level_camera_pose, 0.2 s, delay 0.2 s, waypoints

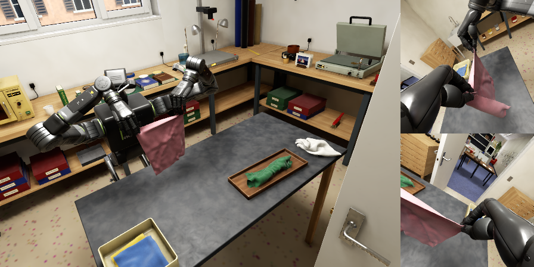R -306 507 839, 22 97 -7, 55 -18 -81, 0, tips 15 43 125, 22 50 126, 7 51 127, -12 47 122, -27 49 109. L -142 490 963, -14 98 -11, 55 17 82, 0, tips 15 -40 125, 21 -53 126, 2 -49 126, -12 -47 122, -28 -49 109. Base. Camera 823, -4 54 84, 100 8 0
R423627460522597493555482419000t500500500i500500500m500500500r500500500l500500500 L465623491486598489555517582000t500500500i500500500m500500500r500500500l500500500 B500500500

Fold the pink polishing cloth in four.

R420626460516598490557483420000t504535480i496480490m498486492 L463626491488599491555514582000t505461480i498524489m503510495
